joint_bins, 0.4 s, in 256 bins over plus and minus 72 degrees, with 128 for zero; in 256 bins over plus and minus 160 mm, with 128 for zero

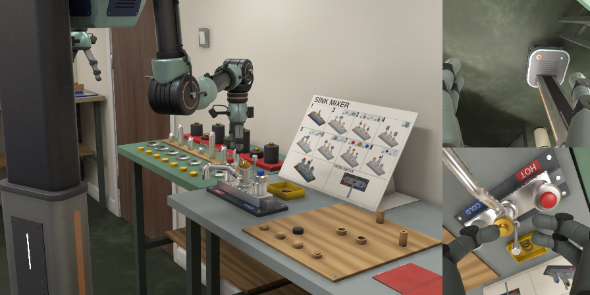R joints -5 3 105 2 -100 -32, 392 -251 135, 0 -1 -100, 84 55 0, 34, tips 0 -26 129, 12 25 131, -12 25 131. L joints -43 141 119 -70 30 -52, 411 363 322, 0 0 -100, 0 -100 0, 126, tips 0 75 145, 12 -74 147, -12 -74 147. Torso joints 944. Base. Camera -973 -981 531, 84 48 -24, 50 -87 0

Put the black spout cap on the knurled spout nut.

111 161 136 160 141 126 70 128 128 128 128 128 128 128 128 128 128 128 128 128 128 127 255 128 128 128 128 128 128 128 128 128 128 128 128 128
